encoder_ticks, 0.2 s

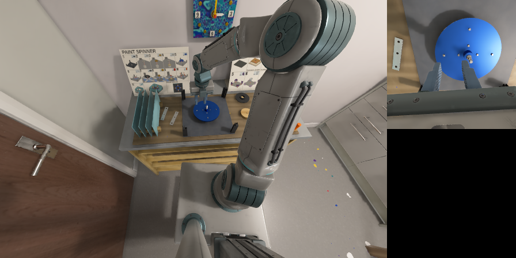R joints 11 23 35 113 -17 49 22, 484 139 131, 0 0 -100, 19 -98 0, 35. Torso joints 515. Base. Camera -9 153 661, 51 3 -86, 5 -100 0
2168,2305,2444,3332,1859,2611,2300,35,515,0,0,2048

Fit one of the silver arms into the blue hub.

2069,2338,2418,3304,1852,2609,2467,35,515,0,0,2048
